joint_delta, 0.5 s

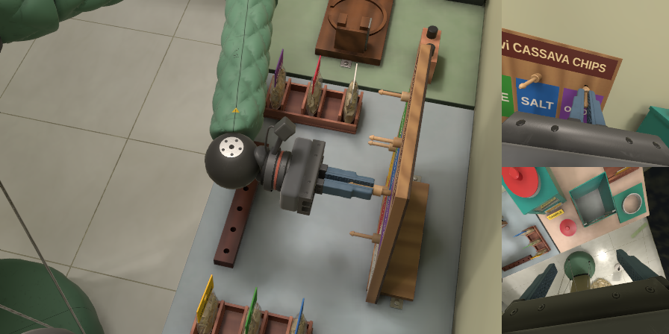R joints 131 50 -107 105 -61 98 -127, 694 -257 1227, 0 0 -100, 0 -100 0, 110. L joints 84 60 -93 129 -9 -80 95, 789 281 1027, 98 19 0, 19 -98 0, 7. Torso joints 562. Base. Camera 901 -349 1950, -25 52 -81, 90 43 -1

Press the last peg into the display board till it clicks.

L498496504483501512500493 B500500500
